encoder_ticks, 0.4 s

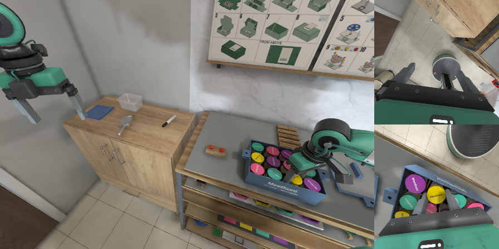R joints 87 93 -93 133 -94 86 33, 371 -430 88, 0 0 -100, -13 99 0, 45. L joints 130 55 -107 109 117 -98 53, 501 284 333, 0 0 -100, 0 -100 0, 110. Torso joints 616. Base. Camera 138 -12 568, 76 -10 -64, -14 -99 0
3042,3101,991,3556,977,3023,2418,45,3524,2669,836,3288,3374,929,2651,110,616,0,0,2048

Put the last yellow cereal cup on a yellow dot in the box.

3031,3099,984,3552,965,3009,2418,42,3524,2669,836,3288,3374,929,2651,110,616,0,0,2048
